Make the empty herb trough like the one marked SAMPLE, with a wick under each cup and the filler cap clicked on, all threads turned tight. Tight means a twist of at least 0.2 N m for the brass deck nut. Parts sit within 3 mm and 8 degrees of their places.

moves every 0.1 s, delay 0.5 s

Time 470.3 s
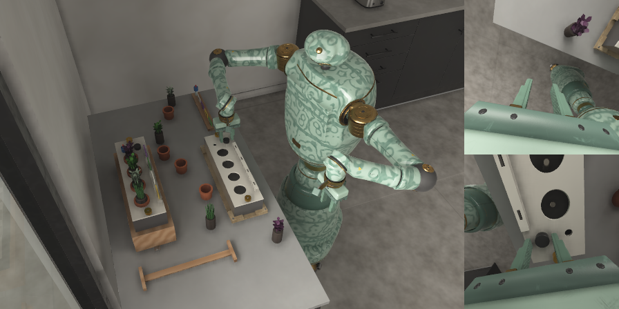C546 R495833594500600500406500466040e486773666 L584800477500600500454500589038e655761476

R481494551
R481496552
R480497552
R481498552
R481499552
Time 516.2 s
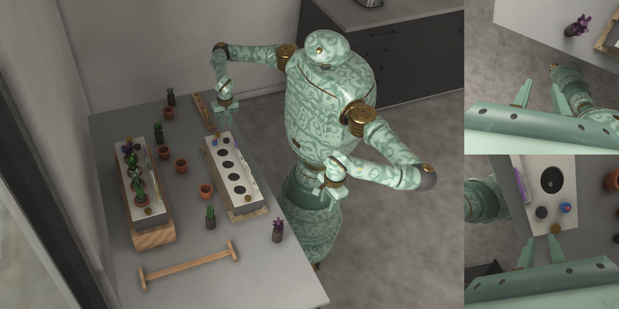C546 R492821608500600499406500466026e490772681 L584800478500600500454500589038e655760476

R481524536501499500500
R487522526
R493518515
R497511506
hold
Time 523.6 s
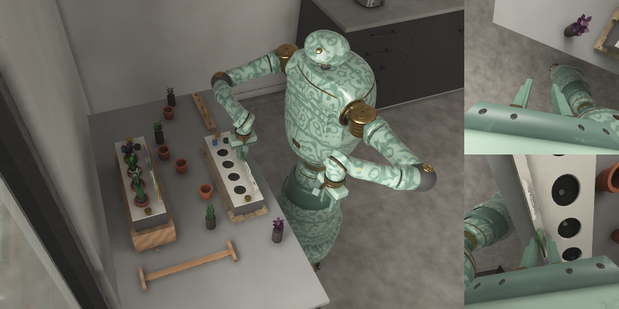C546 R512830565499600503406500467018e489780632 L584800477500600500454500589038e655761476

R488482527e493492527
R482492540500500499508
R479500546
R479503547
R479505547500500500500
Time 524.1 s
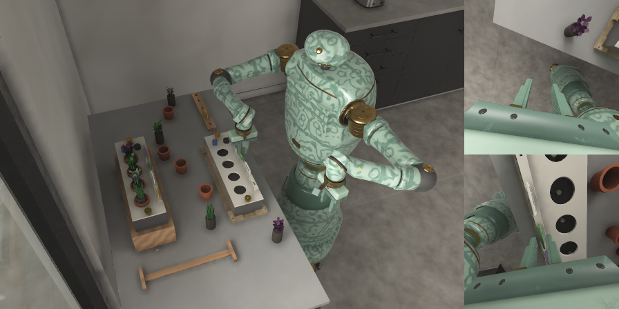C546 R512822565499600503406500467018e488775632 L584800477500600500454500589038e655761476

R479506548
R479508547
R479509547500499500500
R479509547e517500548
R479509547e520500546
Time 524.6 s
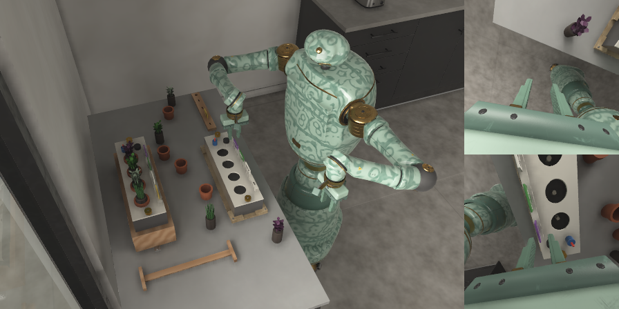C546 R502818585499600502406500467026e485773654 L584800478500600500454500589038e655760476

R479511547
R479512546500500500500
R480512545
R479513546500500500500
R480514545
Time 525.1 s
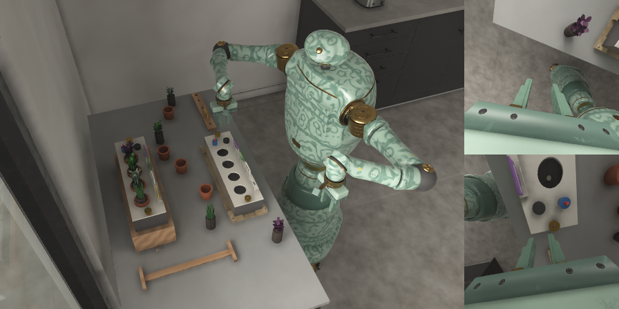C546 R491822610499600501406499466026e491772682 L584800478500600500454500589038e655761476

R479515545500500500500
R481517543
R483519540500500500500
R487519529
R492516517
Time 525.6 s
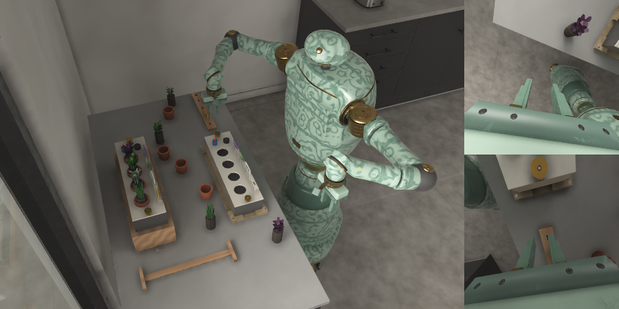C546 R479829635499600500406500466026e504770703 L584800478500600500454500589038e655761476

R497509507
hold
hold
hold
hold
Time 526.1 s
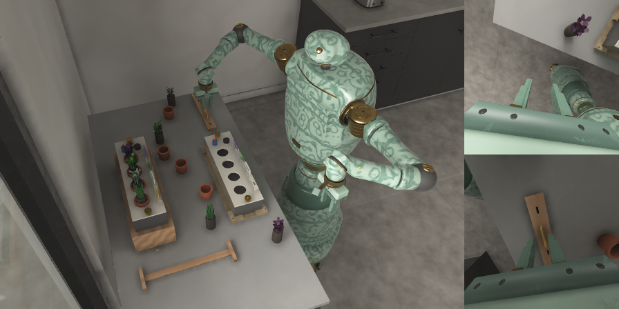C546 R469839656500600500406500466026e513767712 L584800478500600500454500589038e655761476

R500506500
R499513501
R500516502
R500516501
R500512501
R500507500
